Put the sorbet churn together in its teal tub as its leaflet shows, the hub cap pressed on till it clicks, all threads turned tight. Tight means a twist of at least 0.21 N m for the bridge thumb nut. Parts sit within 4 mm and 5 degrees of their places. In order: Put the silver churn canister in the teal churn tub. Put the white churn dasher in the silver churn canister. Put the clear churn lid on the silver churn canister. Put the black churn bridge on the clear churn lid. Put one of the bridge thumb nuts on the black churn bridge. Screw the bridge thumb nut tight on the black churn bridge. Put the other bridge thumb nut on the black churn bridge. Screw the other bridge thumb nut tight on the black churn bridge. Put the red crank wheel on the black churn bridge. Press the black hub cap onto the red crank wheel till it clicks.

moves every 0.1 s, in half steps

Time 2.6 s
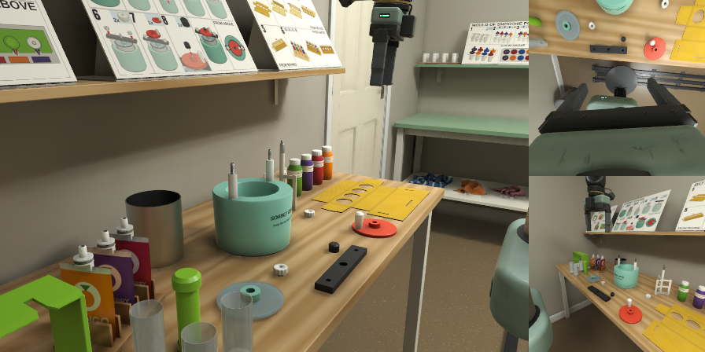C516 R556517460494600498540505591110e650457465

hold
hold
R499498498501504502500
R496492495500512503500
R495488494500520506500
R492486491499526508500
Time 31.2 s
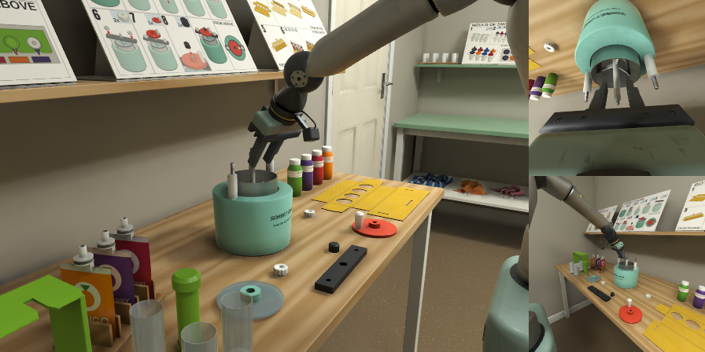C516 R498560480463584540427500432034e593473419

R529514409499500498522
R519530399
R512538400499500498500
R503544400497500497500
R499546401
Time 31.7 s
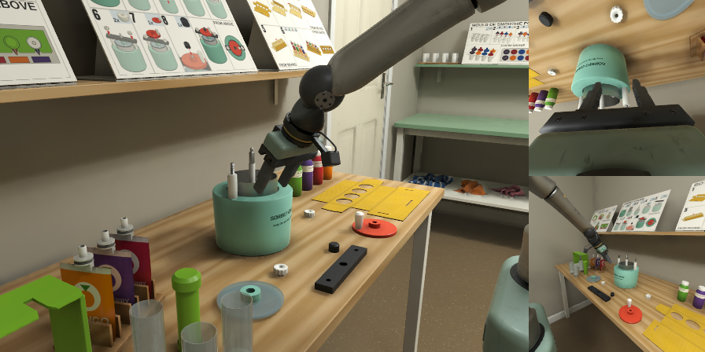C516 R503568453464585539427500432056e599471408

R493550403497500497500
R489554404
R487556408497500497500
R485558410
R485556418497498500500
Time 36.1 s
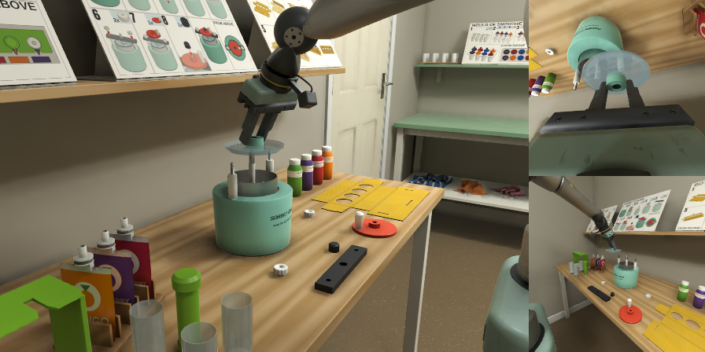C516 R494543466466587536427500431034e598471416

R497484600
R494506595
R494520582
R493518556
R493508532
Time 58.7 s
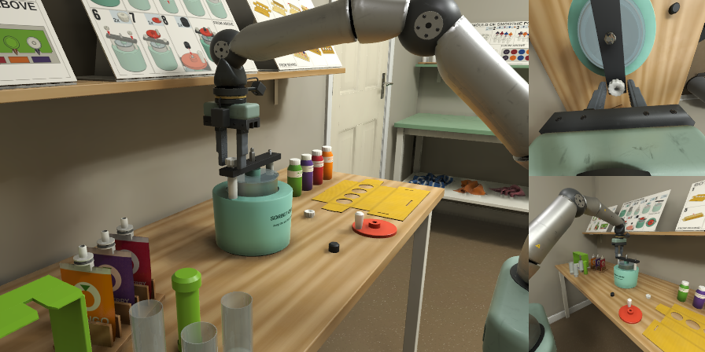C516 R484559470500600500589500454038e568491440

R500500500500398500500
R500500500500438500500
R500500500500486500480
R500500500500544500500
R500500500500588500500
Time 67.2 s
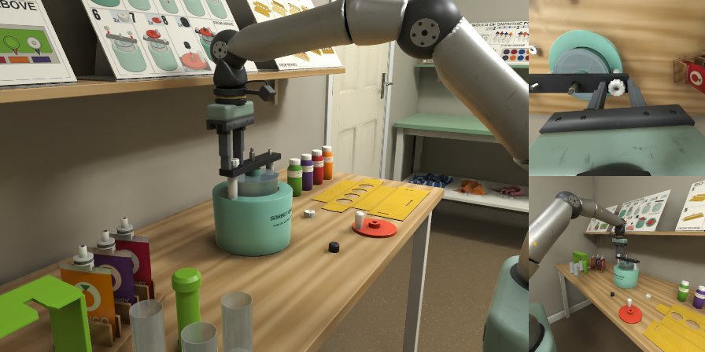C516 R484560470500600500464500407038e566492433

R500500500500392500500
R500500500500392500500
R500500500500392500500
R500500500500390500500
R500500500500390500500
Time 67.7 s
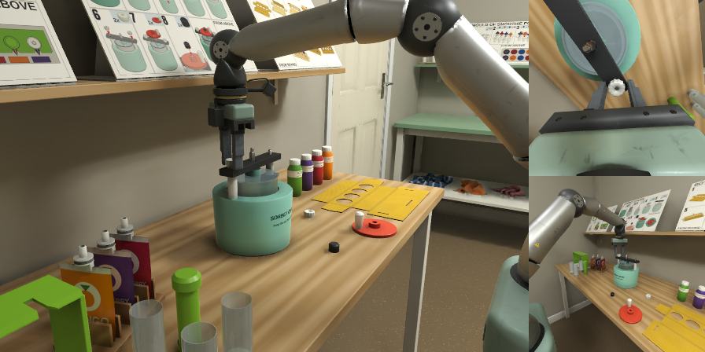C516 R484560470500600500562500422038e568492438

R500500500500392500500
R500500500500392500500
R500500500500400500500
R500500500500438500500
R500500500500486500480e500500494
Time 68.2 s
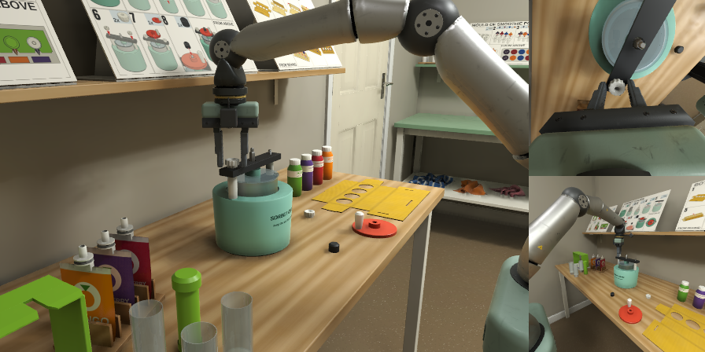C516 R484559470501600500600499499038e569491443

R500500500500544500500
R500500500500588500500
R500500500501606502500
R500500500501610502500
R500500500500608500500
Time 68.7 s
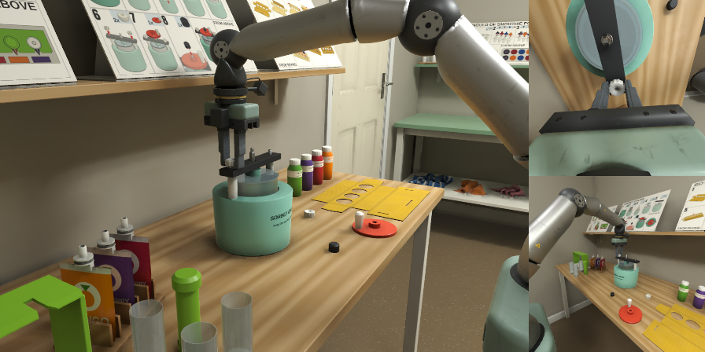C516 R484559470500600500572500431028e568491439

R500500500500608500500
R500500500500608500500
R500500500500608500500
R500500500500608500500e492504475
R500500500500610500500
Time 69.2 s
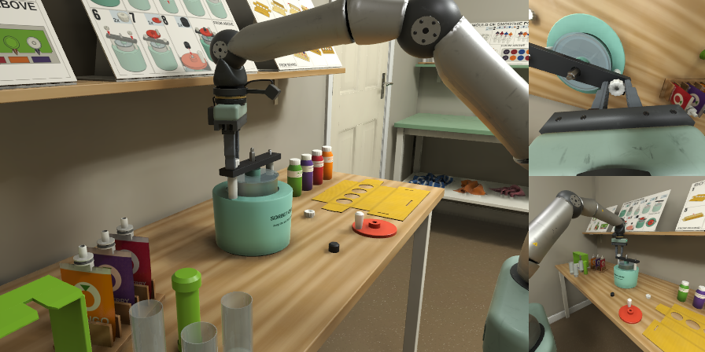C516 R484560470500600500478500403028e566492433

R500500500500610500500
R500500500500608500500
R500500500500608500500
R500500500500608500500
R500500500500608500500
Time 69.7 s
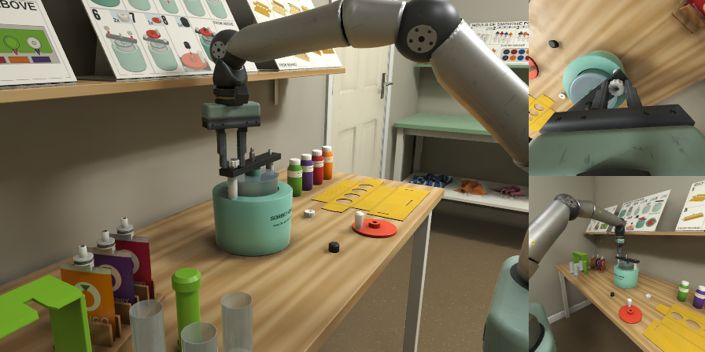C516 R484560470500600500405500470028e563494428

R500500500500610500500e489510475
R500500500500610500500
R500500500500608500500
R500500500502608499500
R500500500502600499500
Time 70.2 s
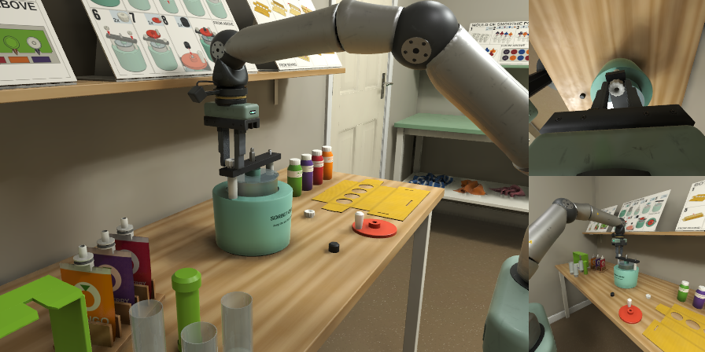C516 R484560470500600500427500568028e561497423

R500500500500562500500
R500500500500522500500
hold
hold
R500500500500454500510
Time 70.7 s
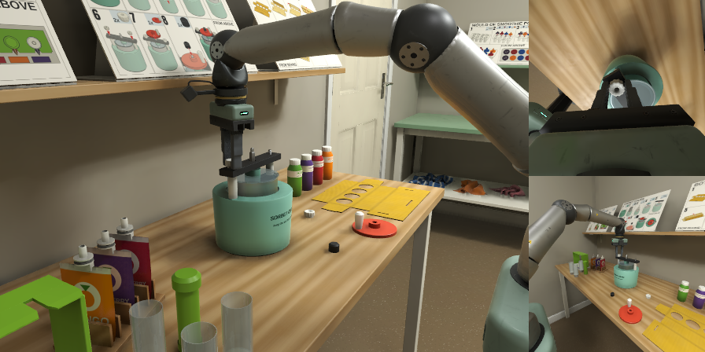C516 R484560470500600500448500585028e560498422

R500500500500408500500
R501498502500392500500e510490515
R500500500500390500500
R500500500500392500500
R500500500500392500500
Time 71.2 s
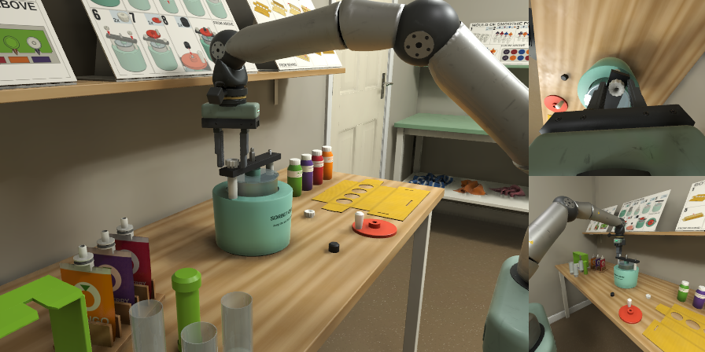C516 R484560470500600500400500505038e563495426

R500500500500392500500
R500500500500392500500
R500498500500390500500
R500500500500392500500e506496513
R500500500500392500500
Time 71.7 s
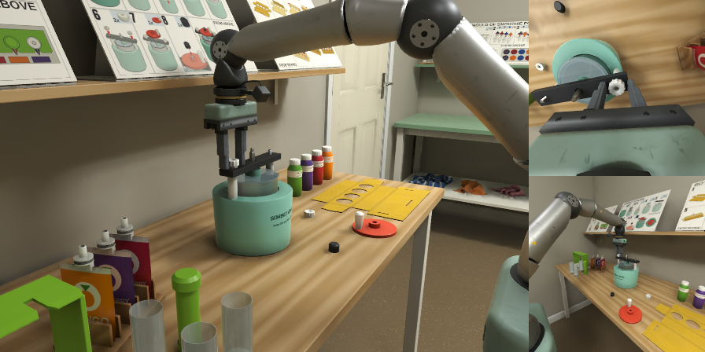C516 R484560470500600500445500416038e565493431

R500500497500390500500
R500498500500392500500
R500500500500392500500
R500500500500392500500
R500500500500392500500
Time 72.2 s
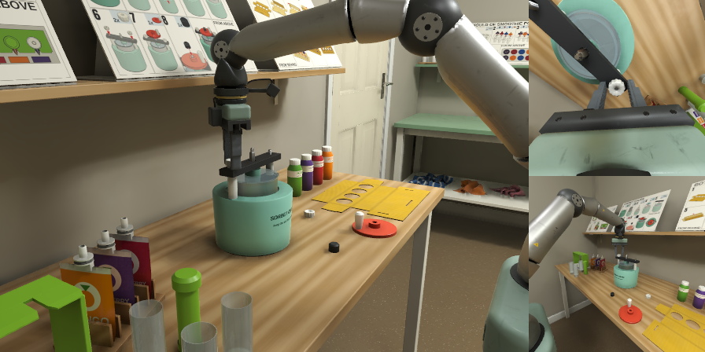C516 R484559470500600500545500411038e568491437

R500500500500392500500
R500500500500392500500
R500500500500392500500
R500500500500398500500e504500510
R500500503500438500500
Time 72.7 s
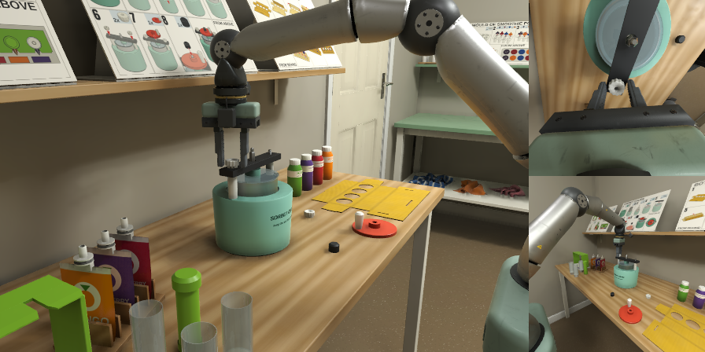C516 R484559470500600500600500491038e569491442

R500500500500486500480
R500500500500542500500
R500500500500588500500
R500500500500608500500
R500500500500610500500
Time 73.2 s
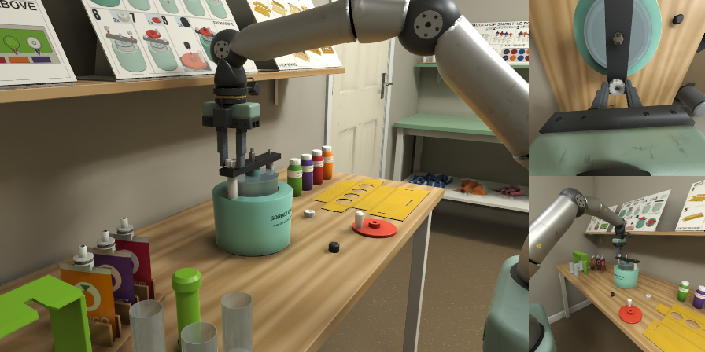C516 R484559470500600500585500448029e568491440

R500500500500608500500
R500500500502608499500
R500500500502608499500
R500500500500608500500
R500500500500608500500
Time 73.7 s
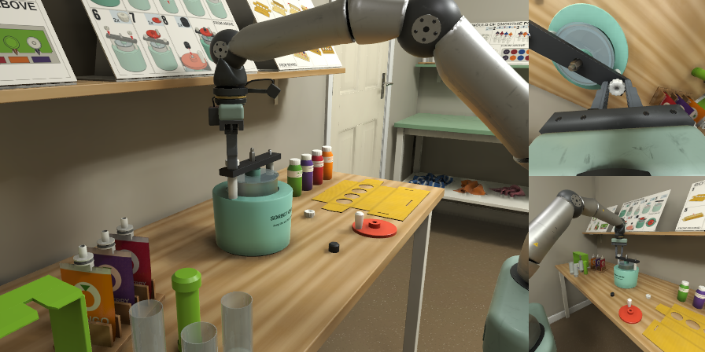C516 R484559470500600500498500400029e566492435

R500500500500610500500e491506474
R500500500500610500500
R500500500500608500500
R500500500500608500500
R500500500500608500500
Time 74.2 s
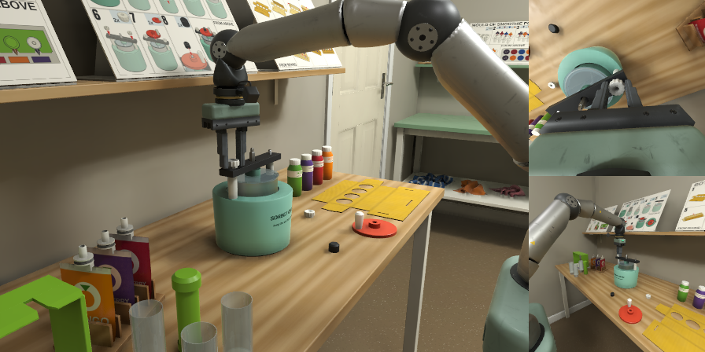C516 R484560470500600500413500451029e564494429

R500500500500608500500
R500500500500610500500
R500500500500610500500
R500500500500608500500e488512476
R500500500500608500500
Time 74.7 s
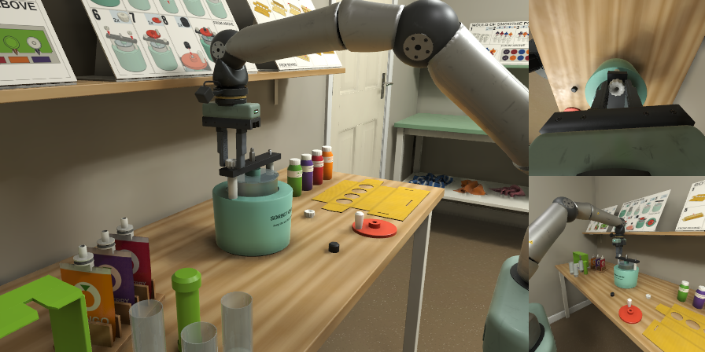C516 R484560470500600500414500551029e561496424

R500500500500602500500
R500500500500562500500
R500500500500520500500
hold
hold
